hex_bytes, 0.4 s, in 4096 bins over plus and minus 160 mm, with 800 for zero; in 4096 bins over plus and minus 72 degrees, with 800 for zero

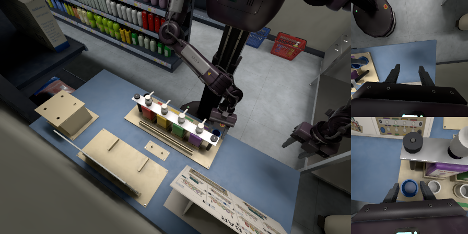R 224 672 335, -17 87 -46, -94 0 34, 56. L 460 535 209, 0 100 0, 73 0 -68, 51. Base. Camera 719, 4 84 54, 100 -4 0

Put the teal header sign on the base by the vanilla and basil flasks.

7FD7FB8018008008007CD8047FC7FD8008008008A6800800800
